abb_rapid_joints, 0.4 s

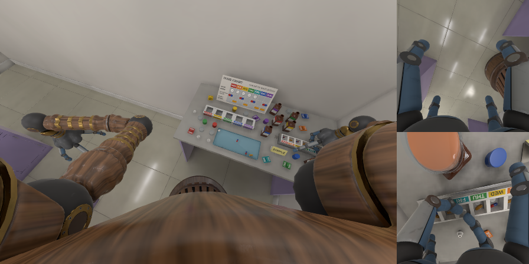R joints 98 96 -135 96 94 -45 -14, 333 -759 35, -1 2 -100, 99 12 -1, 9, tips 0 -14 162, 132 0 168, 0 15 162, -132 0 169. L joints -7 48 87 105 -49 -102 42, 437 650 72, 0 0 -100, 69 -73 0, 195, tips 0 110 179, 110 0 179, 0 -110 179, -110 0 179. Torso joints 415. Camera 98 -9 839, 44 -3 -90, -8 -100 0
T_ROB_R: MoveAbsJ [98.3,95.9,-134.7,95.6,93.8,-45.4,-13.6], vmax, fine, tool0;
T_ROB_R: g_MoveTo 9.4;
T_ROB_R: Set_thumb [0.0,-13.6,162.4];
T_ROB_R: Set_index [131.7,0.0,168.2];
T_ROB_R: Set_middle [-0.2,15.3,162.3];
T_ROB_R: Set_ring [-131.9,0.1,168.6];
T_ROB_L: MoveAbsJ [-7.0,47.7,86.7,104.7,-48.8,-102.1,41.7], vmax, fine, tool0;
T_ROB_L: g_MoveTo 195.4;
T_ROB_L: Set_thumb [0.0,109.7,178.9];
T_ROB_L: Set_index [109.8,0.0,178.8];
T_ROB_L: Set_middle [0.0,-109.8,178.8];
T_ROB_L: Set_ring [-109.8,0.0,178.8];
Set_torso [415.4];

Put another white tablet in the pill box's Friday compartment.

T_ROB_R: MoveAbsJ [98.0,95.3,-135.1,95.2,92.5,-44.9,-12.8], vmax, fine, tool0;
T_ROB_R: g_MoveTo 13.7;
T_ROB_R: Set_thumb [0.0,-16.1,162.5];
T_ROB_R: Set_index [131.8,0.0,168.1];
T_ROB_R: Set_middle [-0.2,17.9,162.4];
T_ROB_R: Set_ring [-132.3,0.1,167.8];
